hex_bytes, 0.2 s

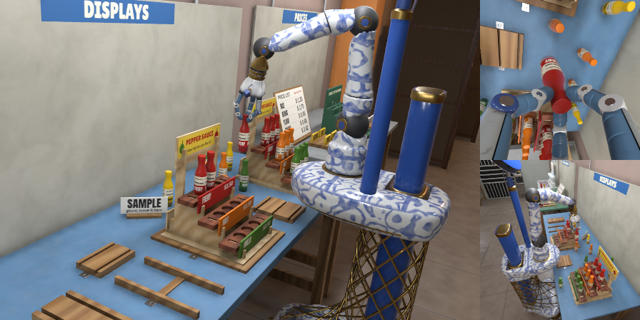R 52 363 1580, -15 97 17, -68 -23 69, 19, tips 0 -17 146, 15 8 147, -15 9 146. Base. Camera 715, 3 32 95, 100 -9 0

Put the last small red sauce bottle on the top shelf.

9F76C978D7FD828708F90800800800800800800800800800800800800
